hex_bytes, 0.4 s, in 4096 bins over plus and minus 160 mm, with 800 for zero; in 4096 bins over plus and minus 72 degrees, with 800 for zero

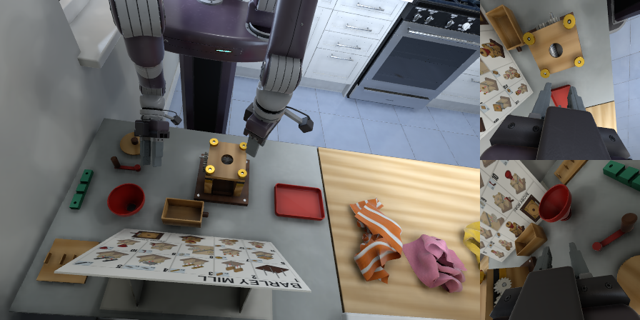R -172 642 396, 4 63 -78, -82 46 33, 36. L 116 491 376, 0 100 0, 55 0 84, 34. Base. Camera 716, 12 83 55, 99 -15 0

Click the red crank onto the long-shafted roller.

87A9677E067780A7319CA800800800800800800A27800800800
